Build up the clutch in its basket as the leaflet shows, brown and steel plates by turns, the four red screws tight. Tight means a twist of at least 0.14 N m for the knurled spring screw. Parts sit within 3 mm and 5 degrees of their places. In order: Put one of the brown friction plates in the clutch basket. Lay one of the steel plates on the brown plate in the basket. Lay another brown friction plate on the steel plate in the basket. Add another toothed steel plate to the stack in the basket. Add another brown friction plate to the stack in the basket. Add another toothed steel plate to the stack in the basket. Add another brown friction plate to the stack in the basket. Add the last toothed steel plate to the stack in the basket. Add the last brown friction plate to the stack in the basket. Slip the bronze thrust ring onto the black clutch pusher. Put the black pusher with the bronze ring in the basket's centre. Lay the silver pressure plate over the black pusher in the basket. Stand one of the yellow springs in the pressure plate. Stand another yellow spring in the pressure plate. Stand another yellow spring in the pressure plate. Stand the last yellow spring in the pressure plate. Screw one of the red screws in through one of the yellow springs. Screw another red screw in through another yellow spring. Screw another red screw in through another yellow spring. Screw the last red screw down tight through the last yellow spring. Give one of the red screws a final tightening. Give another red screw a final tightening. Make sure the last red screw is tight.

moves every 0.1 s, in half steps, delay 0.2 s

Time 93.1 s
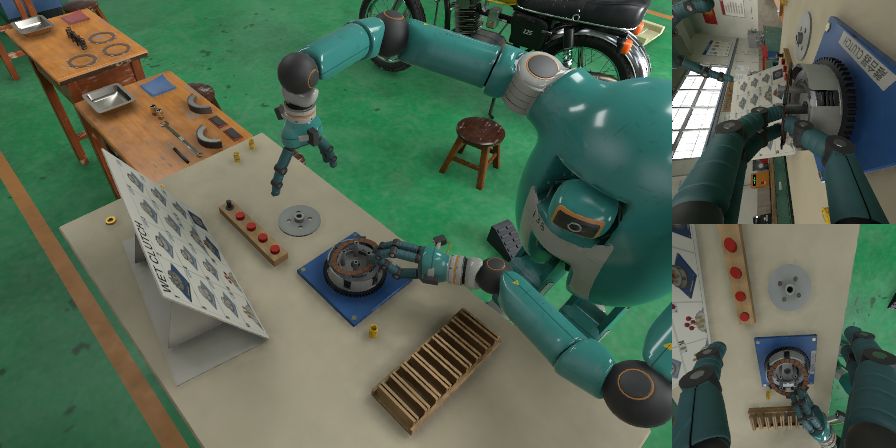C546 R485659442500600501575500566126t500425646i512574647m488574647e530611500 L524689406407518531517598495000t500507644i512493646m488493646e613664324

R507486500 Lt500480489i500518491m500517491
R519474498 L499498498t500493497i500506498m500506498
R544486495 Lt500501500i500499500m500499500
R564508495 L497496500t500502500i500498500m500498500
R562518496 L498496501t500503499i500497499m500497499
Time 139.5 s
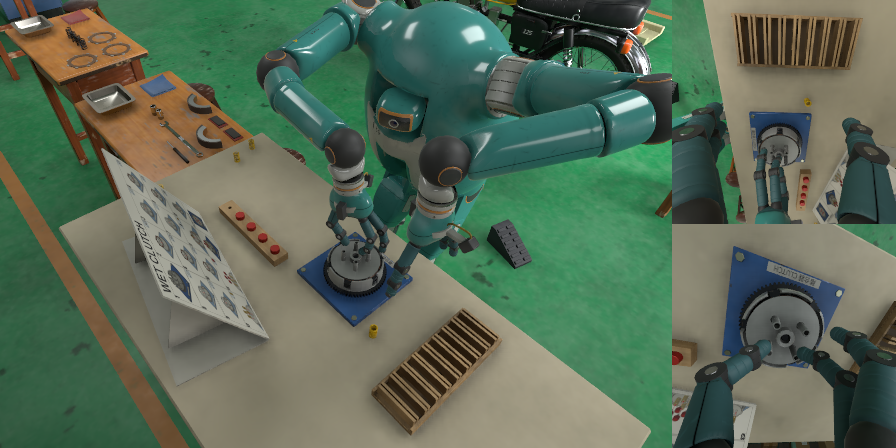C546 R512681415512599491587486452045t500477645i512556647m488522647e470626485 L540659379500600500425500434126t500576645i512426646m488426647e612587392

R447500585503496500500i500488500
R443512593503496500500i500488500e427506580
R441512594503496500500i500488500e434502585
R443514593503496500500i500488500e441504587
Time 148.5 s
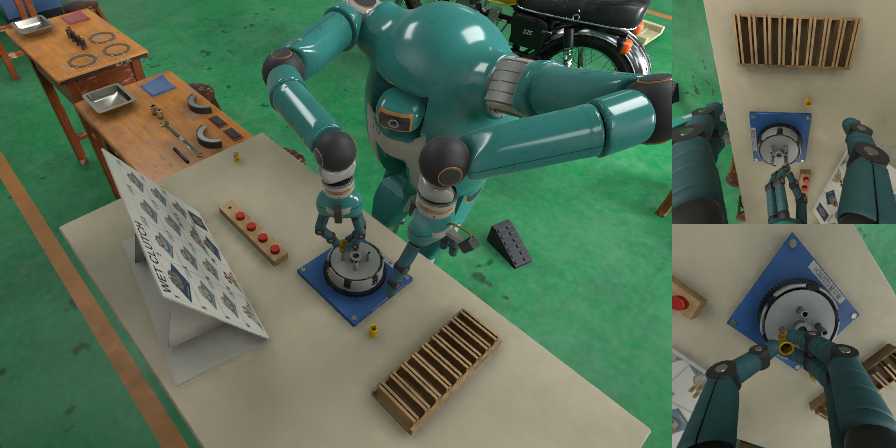C546 R506681412508600498599492493006t500487645i512511646m488511646e474624482 L540659379500600500425500434126t500576645i512426646m488426647e612587392

R500528500
R500518500
hold
hold
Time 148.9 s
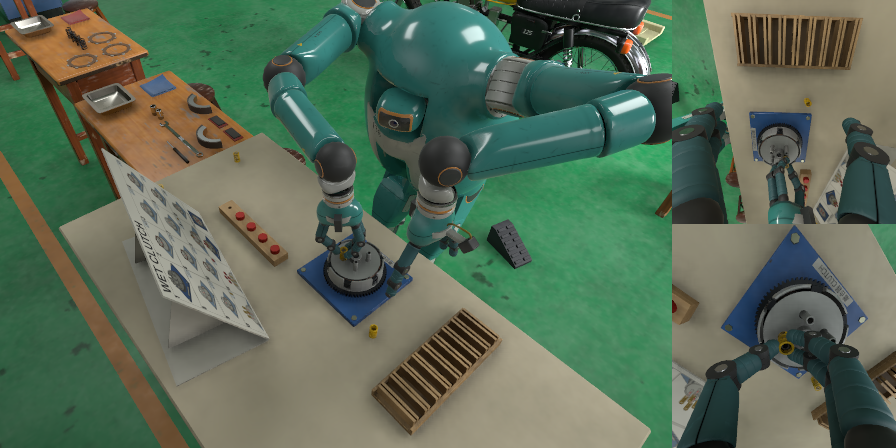C546 R506687412508600499599492493006t500487645i512511646m488511646e474628482 L540659379500600500425500434126t500576645i512426646m488426647e612587392

Rt500508497i500494498m500492497
R500498500t500503499i500498499m500497499
R500496500t500499500i500501500m500501500
R500496500t500498500i500502500m500502500
R500494500t500497500i500503500m500503500
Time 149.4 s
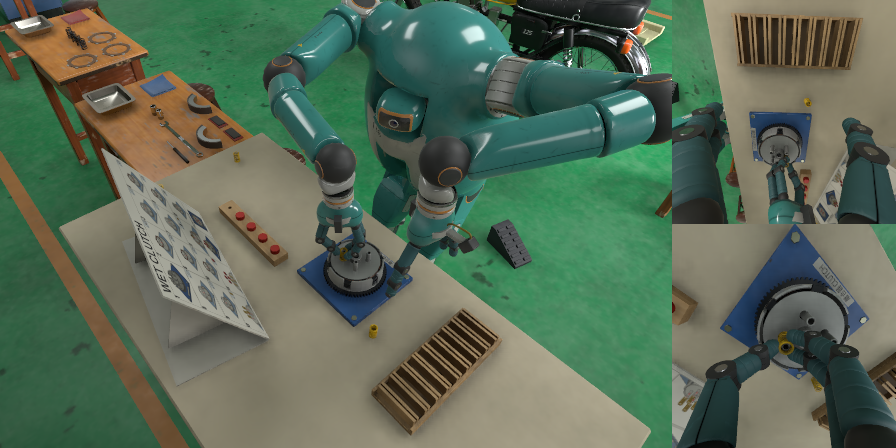C546 R506687412508600498599492493007t500487645i512511646m488511647e474628482 L540659379500600500425500434126t500576645i512426646m488426647e612587392

R500490500t500496500i500504500m500504500
R500482500t500492500i500509500m500510500
R498476501t500494500m500508500
R488464507500510500500
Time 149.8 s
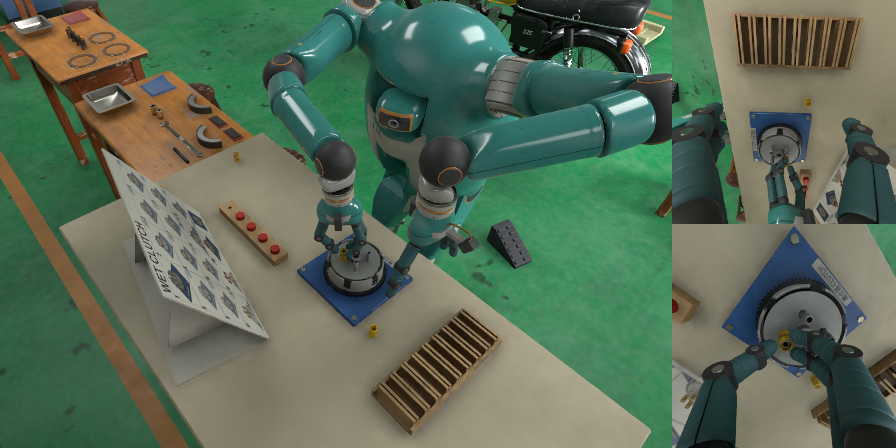C546 R506685412508600498599492493015t500483645i512515646m488515647e474627482 L540659379500600500425500434126t500576645i512426646m488426647e612587392

R472458519500522500500t500498500
R442472536500530500500e446482541
R418496554502532499500e429494559
R407510563502532499500e425504569
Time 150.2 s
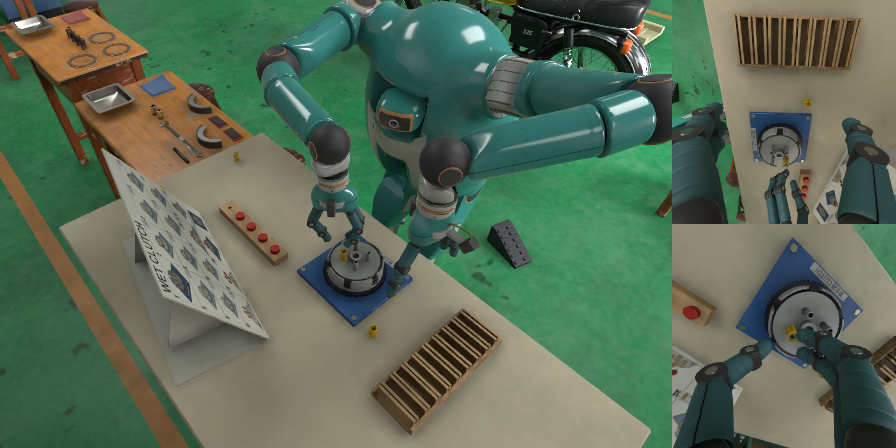C546 R502677415508600497598492482027t500478645i512522646m488522647e470624485 L540659379500600500425500434126t500576645i512426646m488426647e612587392

R406512561502532499500
R406510561500534500500
R406510561501534502500
R405510564503532500500
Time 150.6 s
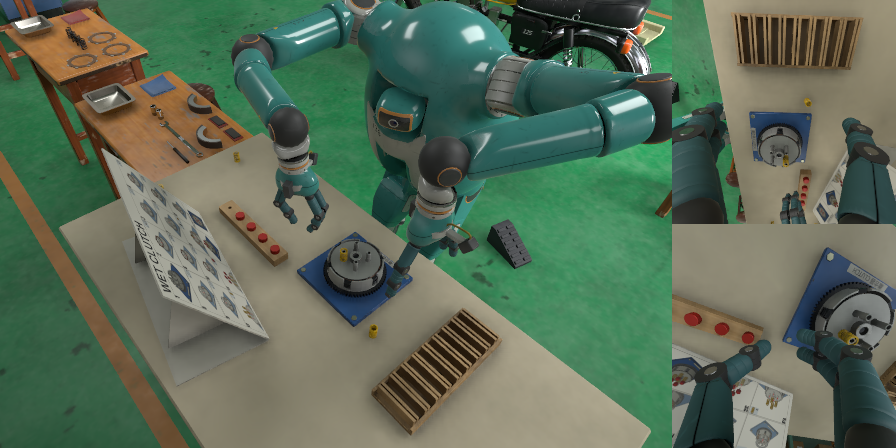C546 R482679428507600496591492459027t500477645i512522646m488522647e455624499 L540659379500600500425500434126t500576645i512426646m488426647e612587392

R407510563502532499500e458500574
R406512561502532499500e464498575
R406512561501532502500e470500573
R406512561501534502500e473502570
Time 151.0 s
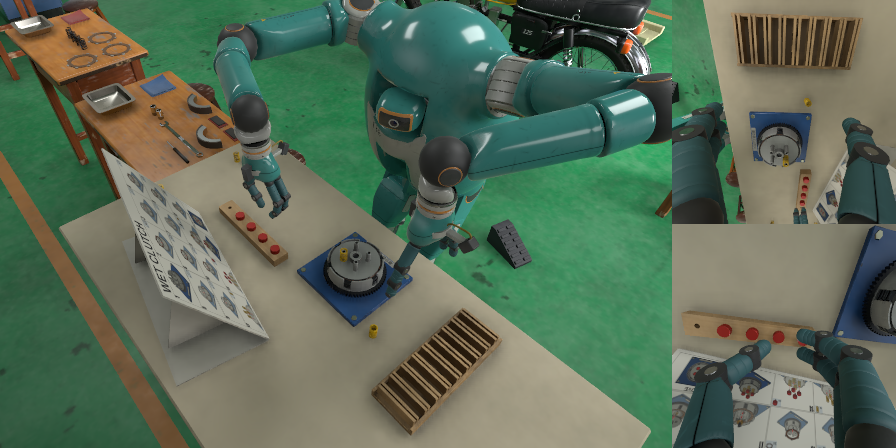C546 R462681441506600494578492438027t500477645i512522646m488522647e444625515 L540659379500600500425500434126t500576645i512426646m488426647e612587392

R406510561500532500500e479500568
R407510563502532499500e484500565
R406508561501532502500e487498560
R407514563501534502500e491502554
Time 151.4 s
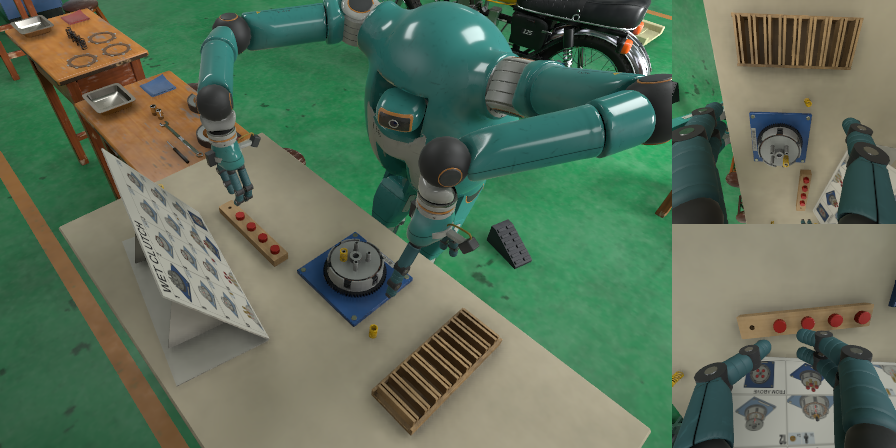C546 R441684454505600493561492421027t500477645i512522646m488522647e438625530 L540659379500600500425500434126t500576645i512426646m488426647e612588392

R406510561500532500500e493500550
R404508559500532500500e496498541
R403514558503532500500
R399512549501534502500
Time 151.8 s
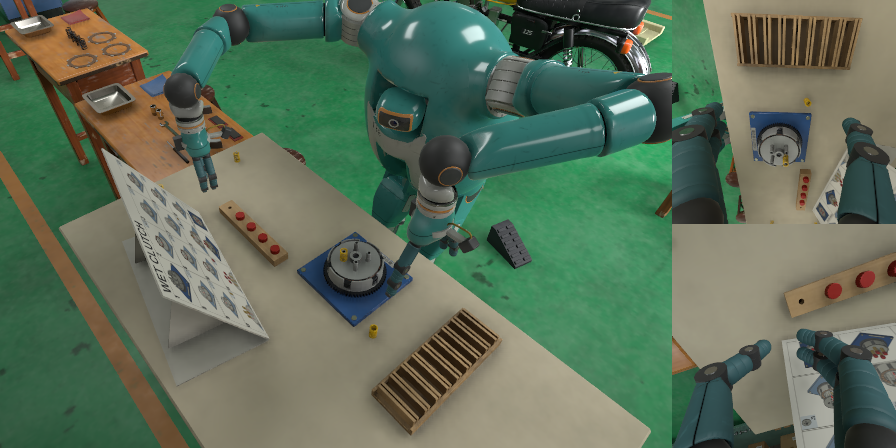C546 R421685467503600493540492409027t500477645i512522646m488522647e436625543 L540659379500600500425500434126t500576645i512426646m488426647e612587392

R397514540501534502500
R398516531501532502500
R404518522501528502500
R432522513501522502500
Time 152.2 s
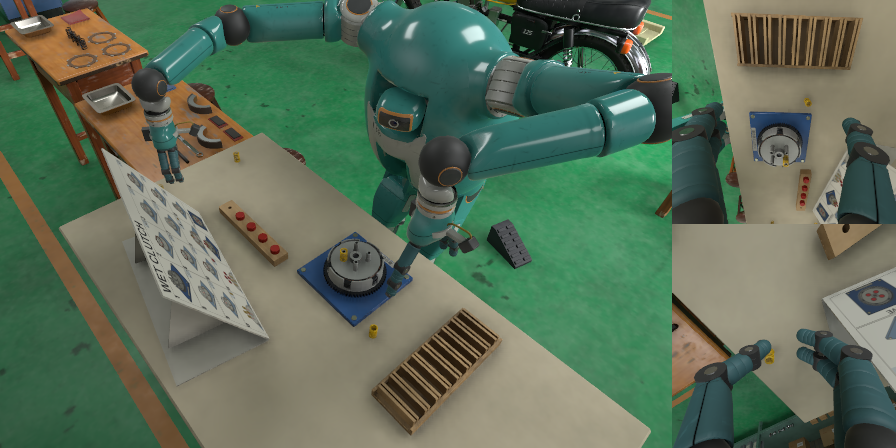C546 R399688477502600493516493402027t500477645i512522646m488522647e435627546 L540659379500600500425500434126t500576645i512426646m488426647e612587392

R462524506500516503500
R484516502500510503500
hold
hold
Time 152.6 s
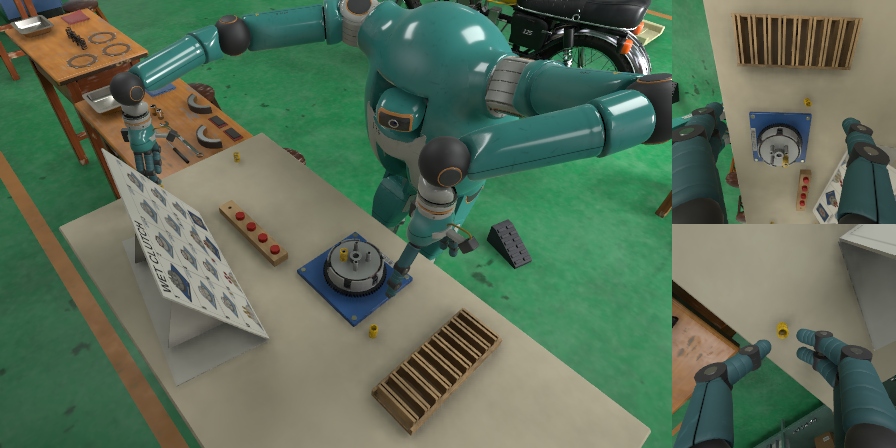C546 R386693479501600493501493400027t500477645i512522646m488522647e436630538 L540659379500600500425500434126t500576645i512426646m488426647e612587392

hold
hold
R504518499t500501500m500499500
R506536498500498500500t500505499i500496499m500495499
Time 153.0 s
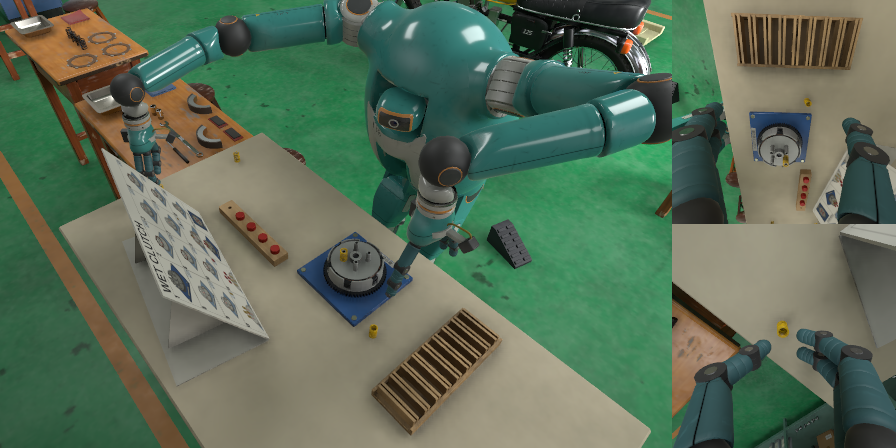C546 R386693479500600493500493400027t500477645i512522646m488522647e437630538 L540659379500600500425500434126t500576645i512426646m488426647e612587392

R506542498t500501500i500499500m500499500
R503534498t500505499i500496499m500495499
R503520500t500500501i500499501m500500501
R500506500t500503500i500498500m500497500
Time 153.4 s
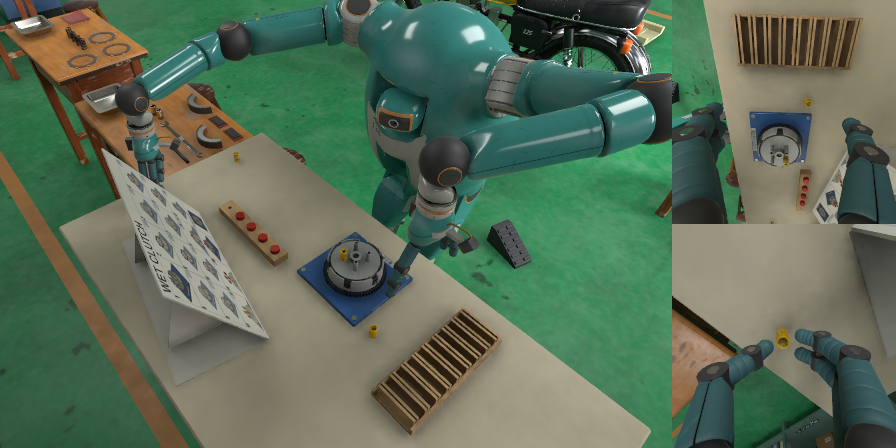C546 R387700479500600493501493400023t500480645i512520646m488519646e437633538 L540659379500600500425500434126t500576645i512426646m488426647e612587392

Rt500499501i500500501m500501500
hold
Rt500503500i500497500m500496500
Rt500505500i500495500
Ri500495500
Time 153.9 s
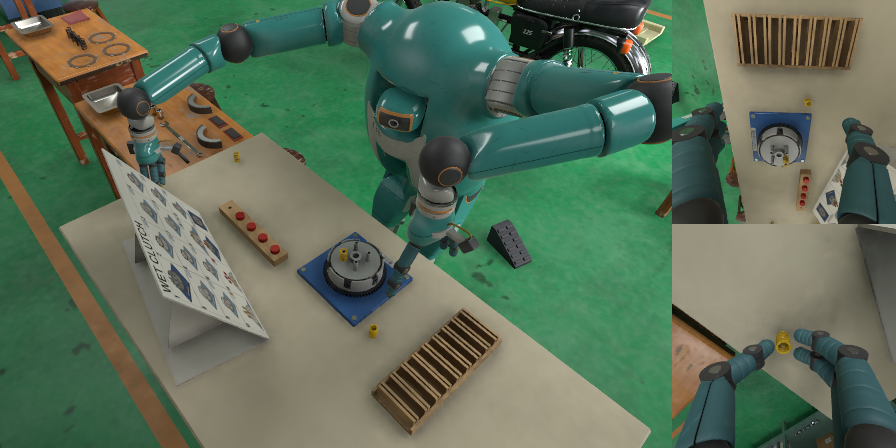C546 R387702479500600493501493400021t500481645i512519647m488518646e437634538 L540659379500600500425500434126t500576645i512426646m488426647e612587392

Rt500505500i500495500m500495500
Rt500505500i500495500m500495500
Rt500505500i500495500m500495500
Rt500501500i500499500m500499500
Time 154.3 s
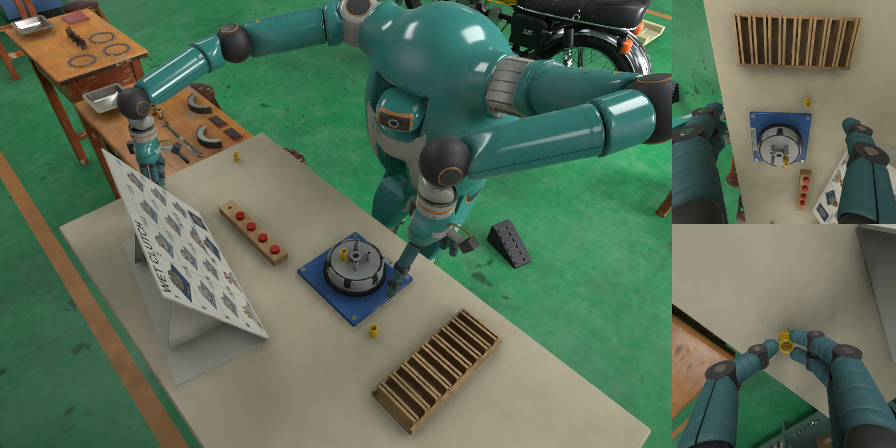C546 R387702479500600493501493400010t500486645i512513647m488513647e437634538 L540659379500600500425500434126t500576645i512426646m488426647e612587392

Rt500505497i500496498m500495498
Rt500510495i500493496m500492496
Rt500513493i500490495m500489495
R500496500t500512494i500491496
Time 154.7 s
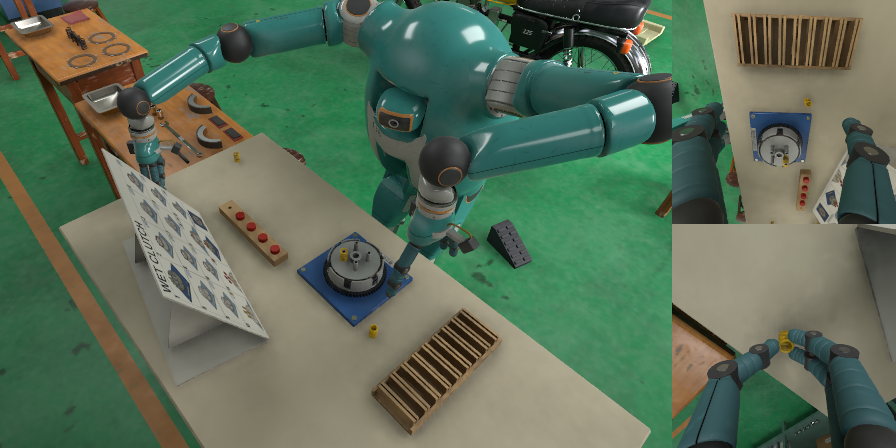C546 R387702479500600493501493400008t500487646i512512647m488512647e437634538 L540659379500600500425500434126t500576645i512426646m488426647e612587392

R500478500t500512495
R506460498e496472508
R533452488500502500500
R563454478
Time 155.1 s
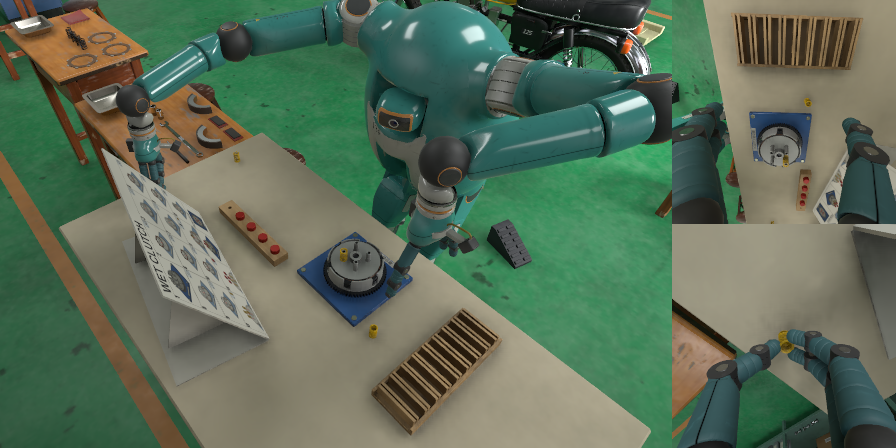C546 R387699479500600493501493400006t500488645i512511646m488511646e437634538 L540659379500600500425500434126t500576645i512426646m488426647e612587392

R588466471
R600474467
R604480465500502497500
R604480465e498486501
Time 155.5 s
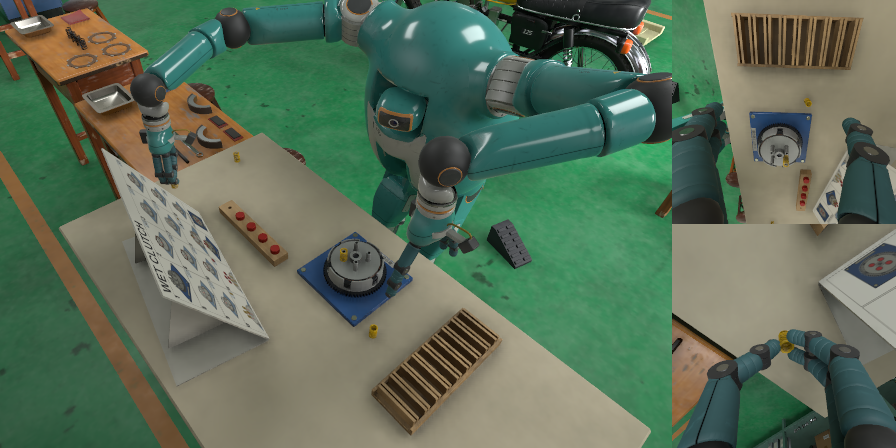C546 R402690474499600493500493400006t500488645i512511646m488511646e436628544 L540659379500600500425500434126t500576645i512426646m488426647e612587392

R604482465499502498500e500484493
R604482465500502500500
R603480460500502500500
R602484459
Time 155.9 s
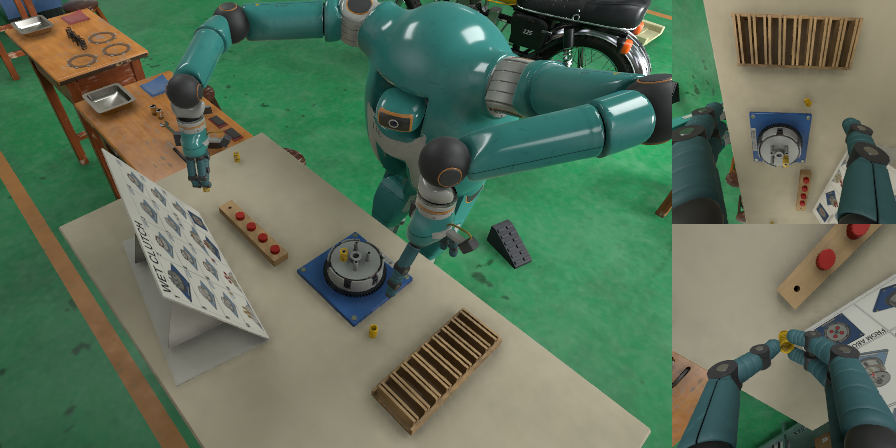C546 R424686467499600493499493400006t500488645i512511646m488511646e435625545 L540659379500600500425500434126t500576645i512426646m488426647e612587392

R601482454499502498500
R598482451
R598484447e515492434
R596486445502502499500e520490427
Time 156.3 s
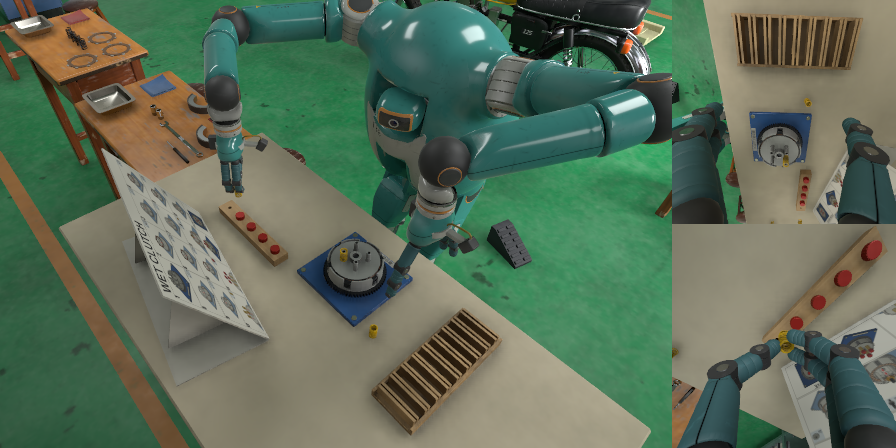C546 R446682458499600493497493400006t500488645i512511646m488511646e436624538 L540659379500600500425500434126t500576645i512426646m488426647e612587392

R594486442
R593486440499502498500
R594486442
R594486442
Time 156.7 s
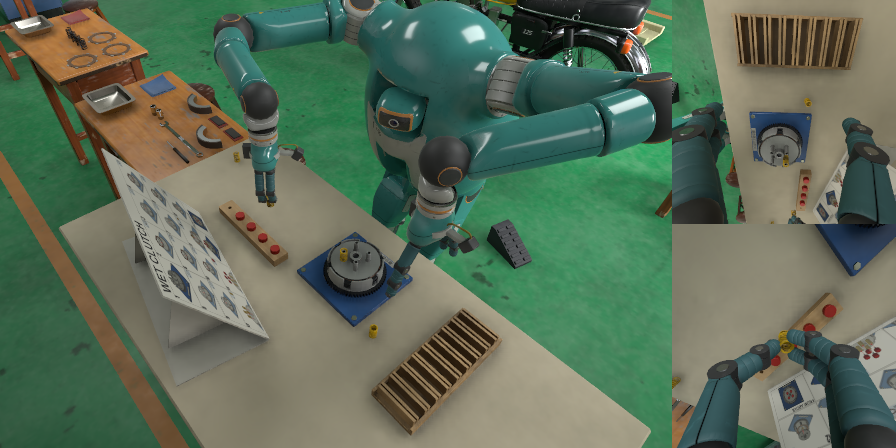C546 R467679446500600494496494400006t500488645i512511646m488511646e441622522 L540659379500600500425500434126t500576645i512426646m488426647e612587392

R594486442500502500500
R594486442e554486422
R594486442498502501500
R592486443
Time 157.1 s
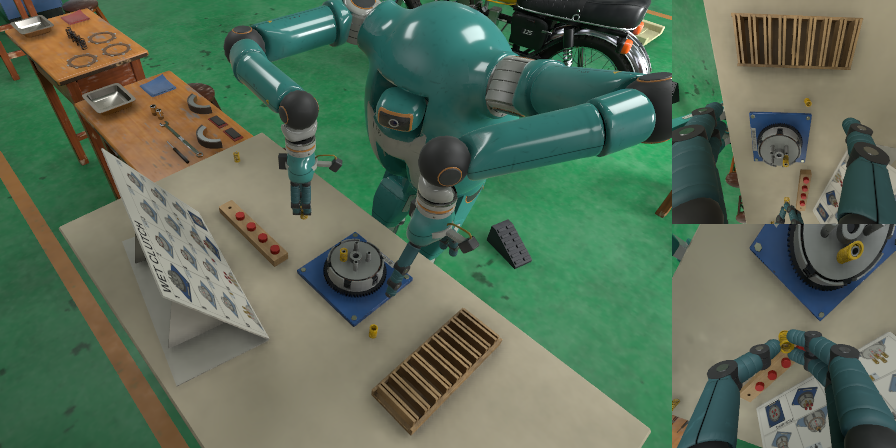C546 R487676434500600493495493400006t500488645i512511646m488511646e450622505 L540659379500600500425500434126t500576645i512426646m488426647e612587392

R591486444
R582490449499502498500
R560502463
R534512479
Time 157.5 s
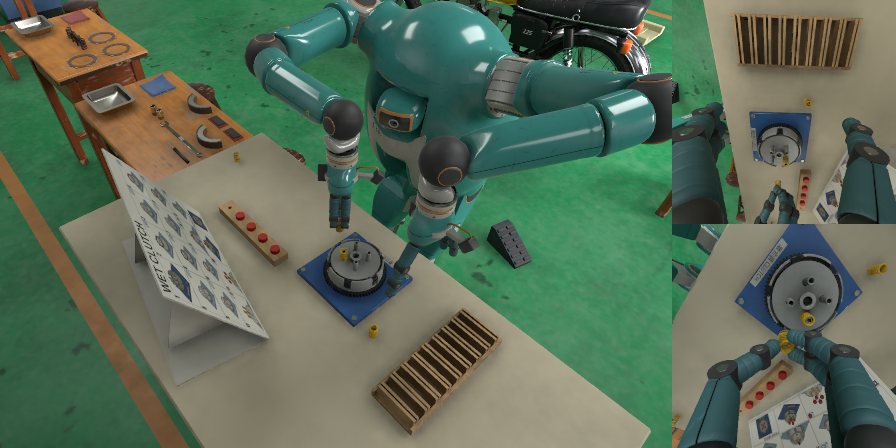C546 R507673422500600493494493400006t500488645i512511646m488511646e464619489 L540659379500600500425500434126t500576645i512426646m488426647e612587392

R514510492
R503504498
hold
hold
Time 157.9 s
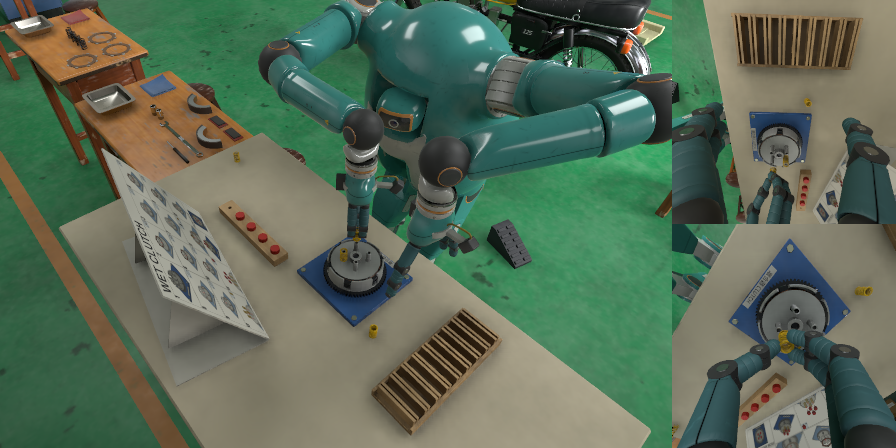C546 R513675418500600493493493401006t500488645i512511646m488511646e472620484 L540659379500600500425500434126t500576645i512426646m488426647e612587392

hold
R500512507501500504500
R502524513500500507500
R504526512500500507500
R502522506e502502499
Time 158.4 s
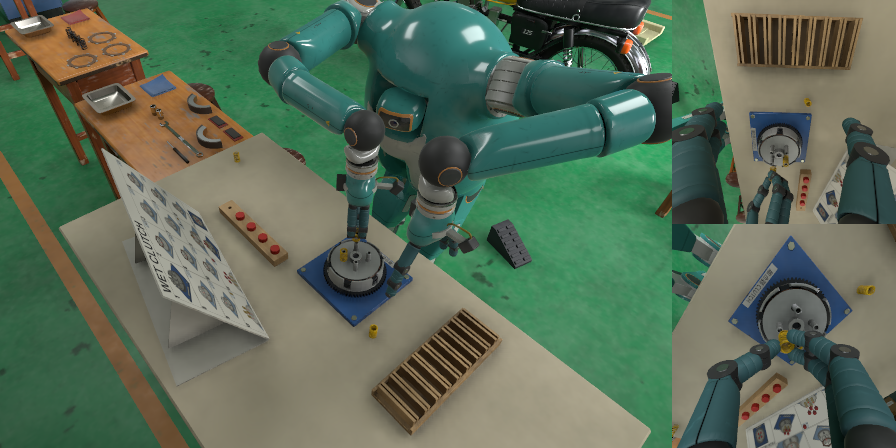C546 R513677419498600493493493400006t500488645i512511646m488511646e472621484 L540659379500600500425500434126t500576645i512426646m488426647e612587392

R501524502
R500526500
R500528500
R500528500
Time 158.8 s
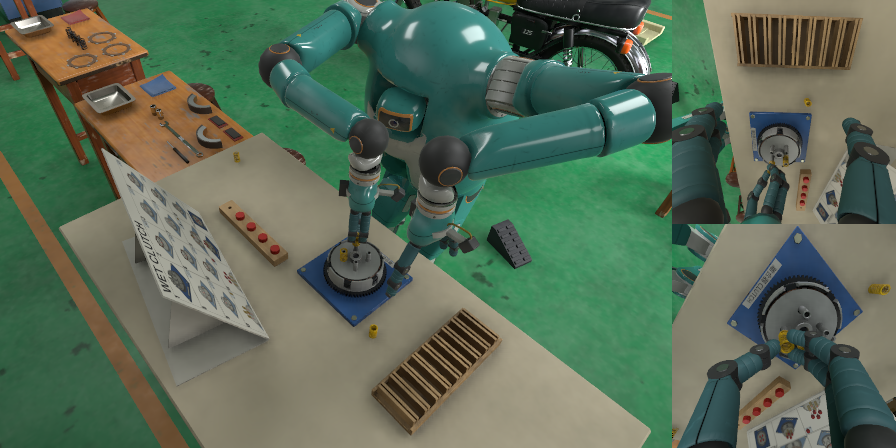C546 R514682420496600493493493400006t500488645i512511646m488511646e472622484 L540659379500600500425500434126t500576645i512426646m488426647e612587392

R500518500
R500506500
hold
hold
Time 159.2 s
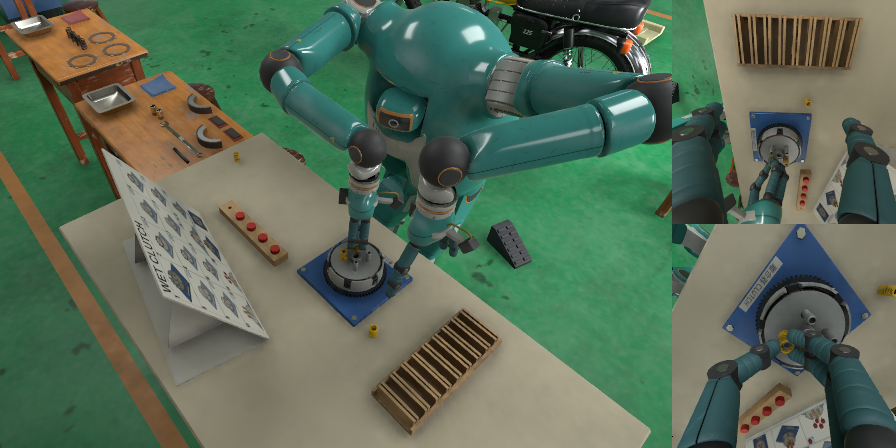C546 R514687420496600493493493400006t500488645i512511646m488511646e472625484 L540659379500600500425500434126t500576645i512426646m488426647e612587392

Rt500506498i500496499m500495498
R500498500t500499500i500499500m500499500
Rt500499500i500502500m500502500
R500496500t500498500i500503500m500503500
R498494501t500497500i500504500m500504500
